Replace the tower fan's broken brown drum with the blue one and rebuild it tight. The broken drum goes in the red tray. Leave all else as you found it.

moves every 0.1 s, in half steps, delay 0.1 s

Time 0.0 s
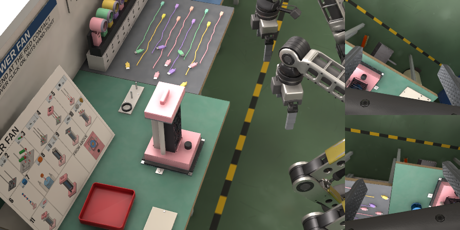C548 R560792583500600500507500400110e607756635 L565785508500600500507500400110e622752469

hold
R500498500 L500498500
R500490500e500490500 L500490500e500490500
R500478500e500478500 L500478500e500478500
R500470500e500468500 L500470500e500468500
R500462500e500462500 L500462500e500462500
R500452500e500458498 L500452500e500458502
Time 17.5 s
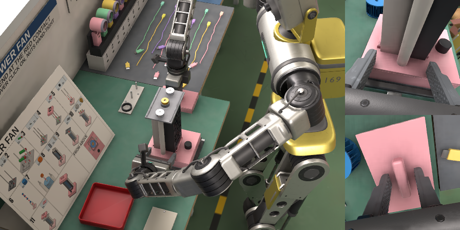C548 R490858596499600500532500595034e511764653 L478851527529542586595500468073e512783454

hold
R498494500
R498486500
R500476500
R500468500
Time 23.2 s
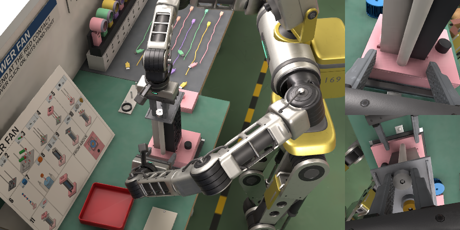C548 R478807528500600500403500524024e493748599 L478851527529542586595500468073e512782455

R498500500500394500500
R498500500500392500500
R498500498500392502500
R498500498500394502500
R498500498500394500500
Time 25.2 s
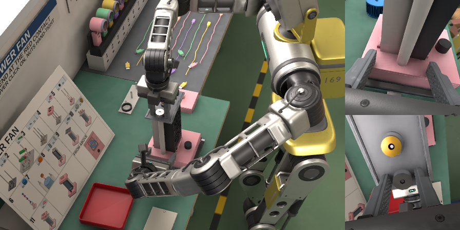C548 R478807528500600500593500462033e492755599 L478851527529542586595500468073e512782455

R500500500500596500500e502486502
R498500500500608500500
R498500498500610498500
R500502500500612498500
R500500500500612500500
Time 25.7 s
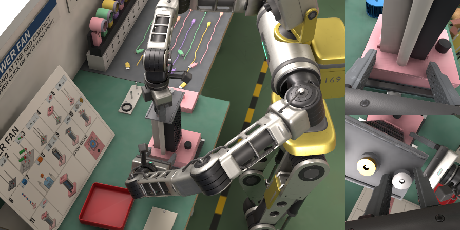C548 R478807528500600500525500403032e492752599 L478851527529542586595500468073e512783455

R500500500500612500500
R498500500500610500500
R498502500500610500500
R500502500498612500500
R500500500498612500500
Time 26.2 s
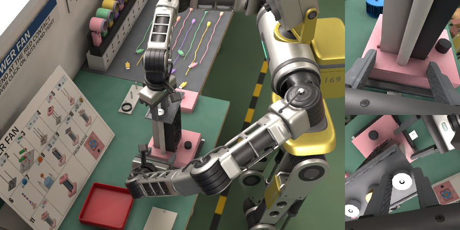C548 R478807528500600500429500430032e492751599 L478851527529542586595500468073e512782455

R498500500500610500500
R498500500500610500500
R500500500500612500500
R500500500500612498500e503486496
R500500500500610498500
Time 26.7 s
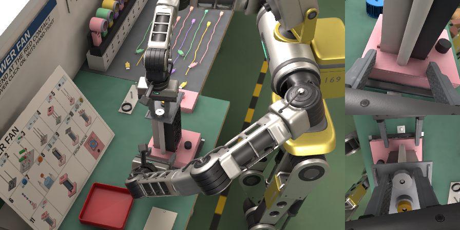C548 R478807528500600500403500526032e492749599 L478851527529542586595500468073e512782455

R498500500500610500500
R498500500500612500500
R500502500500612500500
R500502500500612500500
R500500500500610500500
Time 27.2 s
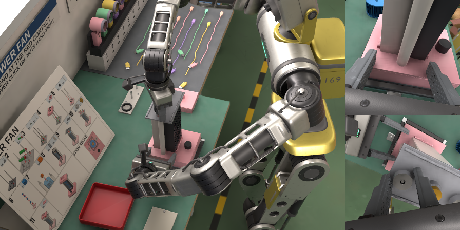C548 R478807528500600500474500597032e493746598 L478851527529542586595500468073e512783455

R498500500500610500500
R498500500500612500500e505480497
R500500500500612500500
R500500500500610500500
R500500500500610500500
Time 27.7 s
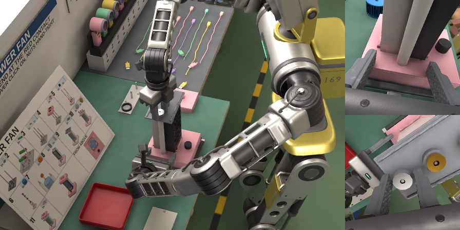C548 R478807528500600500570500571032e494741598 L478851527529542586595500468073e512782455

R498500500498612500500
R500502500500604500500
R500500500500564498500
R500500500500524498500
R498500500500504500500
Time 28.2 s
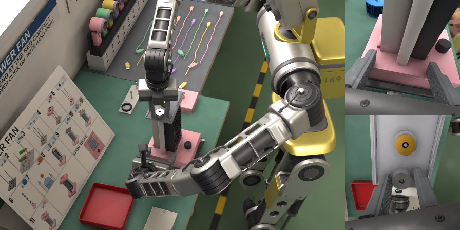C548 R478807528500600500600500498032e495738597 L478851527529542586595500468073e512782455

hold
R498500500500496500468
R498500500500482500500
R500500500500462500500
R500500500500430500500
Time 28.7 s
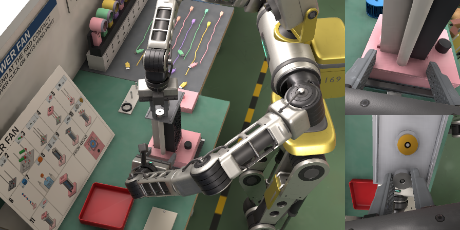C548 R478807528500600500600500507024e495738597 L478851527529542586595500468073e512782455

R498500500500404500500
R498500500500392500500
R498500500500388500500
R498500500500388500500
R498500500500390500500
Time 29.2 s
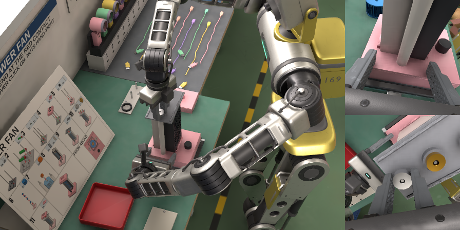C548 R478807528500600500554500584024e494742598 L478851527529542586595500468073e512782455

R498500500500390500500
R498500500500388500500
R498500500500388502500
R498500500500388502500
R498500500500390500500
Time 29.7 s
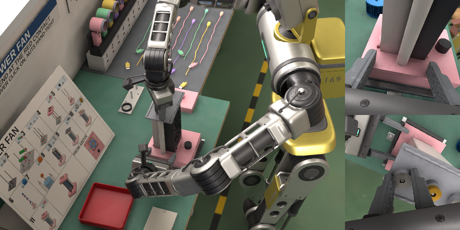C548 R478807528500600500455500589024e493746599 L478851527529542586595500468073e512782455

R498500498500390502500
R498500498500388502500
R498500498500388500500
R498500498500388500500e500504500
R498500498498388502500
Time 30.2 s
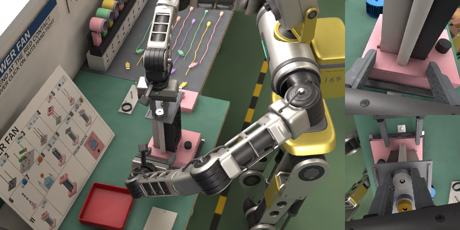C548 R478807528500600500400500506024e492749599 L478851527529542586595500468073e512782455

R498500498498388500500
R498500498500388500500
R500500498498390500500
R500500498498390500500
R500500498500388500500
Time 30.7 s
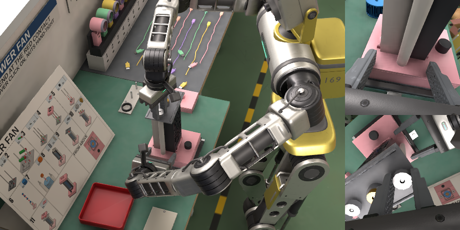C548 R478807528500600500444500417024e492751599 L478851527529542586595500468073e512783455

R500500498500388500500
R500500498498388500500
R500500500500388500500
R500500500500388500500
R500500500500388500500
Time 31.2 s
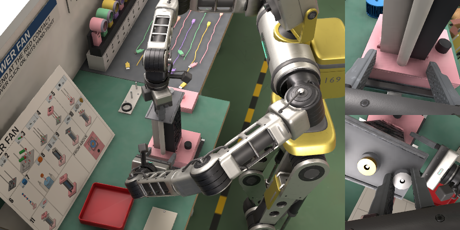C548 R478807528500600500544500410024e492753599 L478851527529542586595500468073e512783455

R500500500500390500500
R500502500500398500500
R500502500500434500500
hold
hold
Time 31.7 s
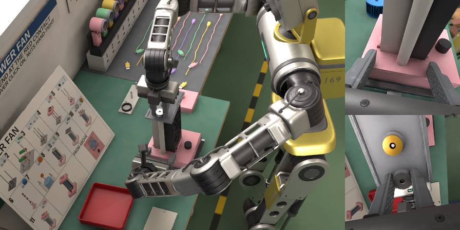C548 R478807528500600500595500470024e492755599 L478851527529542586595500468073e512783455

R500502500500500500500
R500502500500502500510
R500502500500518500508
R500502500500538500500
R498500500500570500500e501492504
R498498500500596500500
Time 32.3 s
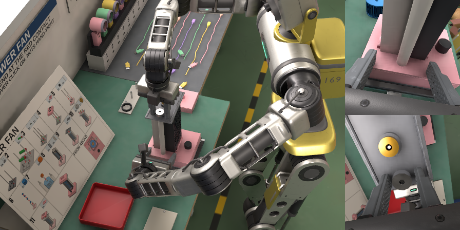C548 R478807528500600500590500457034e492755599 L478851527529542586595500468073e512783455

R498498500500608500500
R500502500498612500500
R498502500498612500500
R498500500500610500500
R500500500500610498500
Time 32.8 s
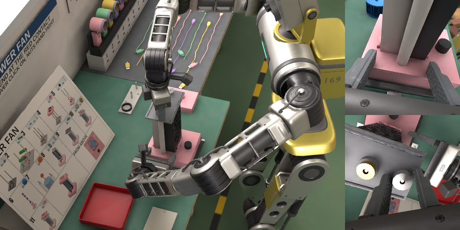C548 R478807528500600499515500401032e492753599 L478851527529542586595500468073e512783455

R500500500500612500500e502486500
R498500500500612500500
R500500500500610500500
R498500500498610500500
R498500500498612500500
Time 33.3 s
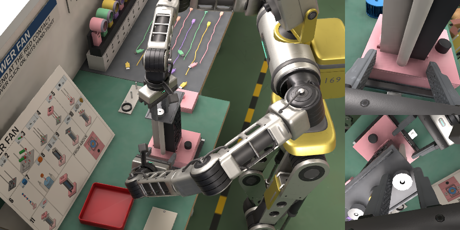C548 R478807528500600500422500437032e492750599 L478851527529541586595500468073e512783455

R500500500500612500500
R500502500500612498500
R500502500500610498500
R498500500500610500500
R500500500500612500500
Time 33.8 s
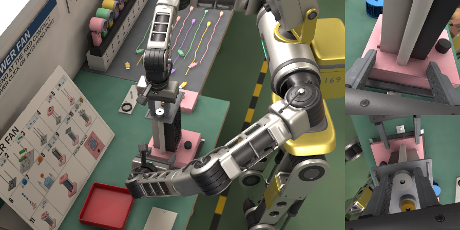C548 R478807528500600500407500536032e493749599 L478851527529542586595500468073e512783455

R500500500500612500500e503484496
R498500500500612500500
R498500500500610500500
R500500500500610500500
R500500500500612500500
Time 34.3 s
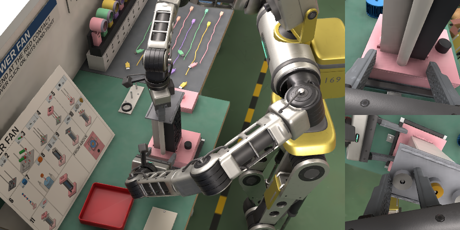C548 R478807528500600500484500599032e493745598 L478851527529542586595500468073e512783455

R500500500500612500500
R498500500500610500500
R498502500500610500500
R500502500498612498500e507476495
R500500500498612500500
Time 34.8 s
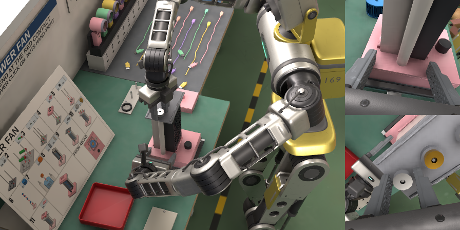C548 R478807528499600500577500564032e494741598 L478851527529542586595500468073e512783455

R500500500500604500500
R500500498500564498500
R498500500500522500500
hold
R498500500500500500500
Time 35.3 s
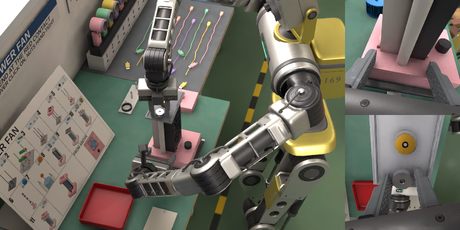C548 R478807528500600500600500498032e496737597 L478851527529542586595500468073e512783455

hold
R500502500500496498467
R500502500500482500500
R500500500500462500500
R498500500500430500500
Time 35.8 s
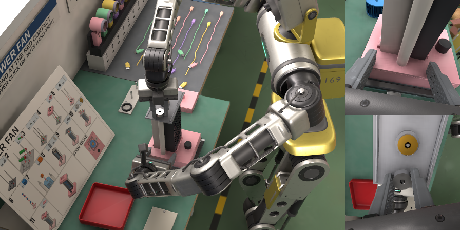C548 R478807528500600500600500507024e495737597 L478851527529542586595500468073e512783455

R498500500500404502500
R498500500500392500500
R498500500500390500500
R498500500500390502500
R498500500500388502500
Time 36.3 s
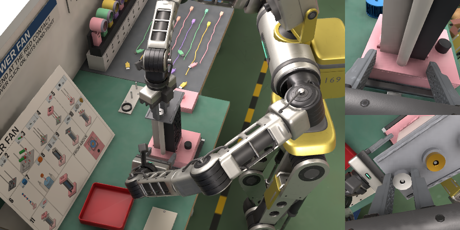C548 R478807528500600500555500584024e494742598 L478851527529542586595500468073e512783455

R498500500500388500500
R498500500500388502500
R498500500500388502500
R498500500500390500500
R498500500500390500500
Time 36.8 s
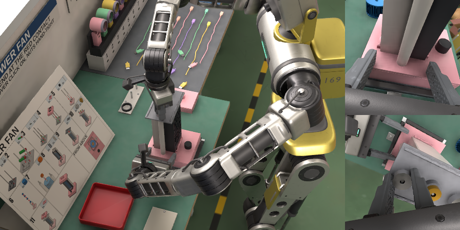C548 R478807528500600500455500589024e493746598 L478851527529542586595500468073e512783455

R498500500498388500500
R498500500498388500500
R498500498500390500500
R498500498500390500500
R498500500498388500500
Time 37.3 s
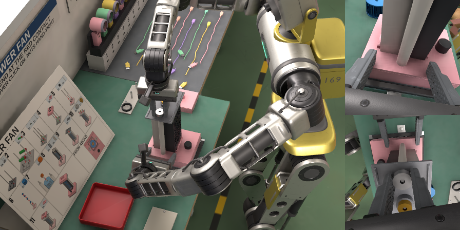C548 R478807528500600500400500506024e492749599 L478851527529542586595500468073e512783455

R500500500498388500500
R500500498500388500500
R500500498500388500500
R500500498498388500500
R500500500500390500500
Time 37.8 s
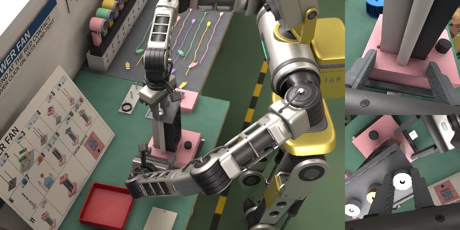C548 R478807528500600500445500417024e492752599 L478851527529542586595500468073e512783455

R500500500500390500500
R500500500500388500500
R500500500500388500500e500498500
R500500500500388500500
R500500500500388500500
